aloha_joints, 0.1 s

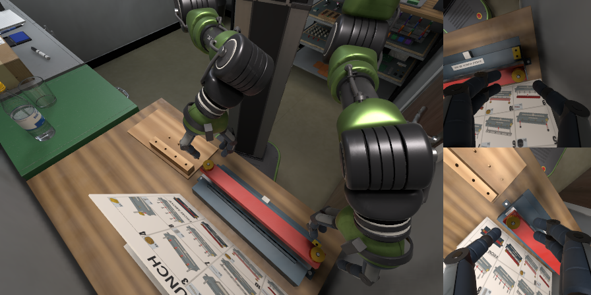R joints -36 8 97 -39 -105 -95, 461 -19 171, -2 4 -100, -51 86 4, 49, tips 0 -33 146, 12 33 146, -12 33 146. L joints 1 13 90 -27 -77 -134, 588 273 172, -3 -4 -100, 68 73 -5, 48, tips 0 33 146, 12 -32 146, -12 -32 147. Torso joints 812. Base. Camera 733 97 604, -55 -17 -82, -33 95 2
[0.018, 0.228, 1.578, -0.463, -1.339, -2.340, 0.38, 0.000, 0.033, 0.146, 0.012, -0.032, 0.146, -0.012, -0.032, 0.147, -0.632, 0.138, 1.692, -0.680, -1.834, -1.651, 0.39, 0.000, -0.033, 0.146, 0.012, 0.033, 0.146, -0.012, 0.033, 0.146, 0.812, 0.000, 0.000, 0.000]

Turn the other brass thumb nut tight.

[0.027, 0.207, 1.717, -0.528, -1.529, -2.243, 0.38, 0.000, 0.033, 0.146, 0.012, -0.032, 0.146, -0.012, -0.032, 0.146, -0.689, 0.097, 1.857, -0.686, -1.850, -1.836, 0.38, 0.000, -0.034, 0.146, 0.012, 0.032, 0.146, -0.012, 0.032, 0.146, 0.812, 0.000, 0.000, 0.000]
